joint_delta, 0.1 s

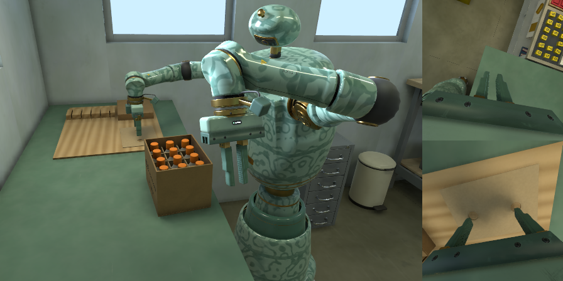R joints 81 61 -74 93 -135 108 -1, 521 -378 44, 0 -1 -100, 5 100 -1, 93. L joints 156 65 -130 97 146 -138 164, 457 487 294, -1 35 -94, 100 0 -1, 16. Torso joints 259. Base. Camera 697 951 617, -33 -84 -43, -94 35 4

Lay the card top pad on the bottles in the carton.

R495500501501500495504500 B500500500
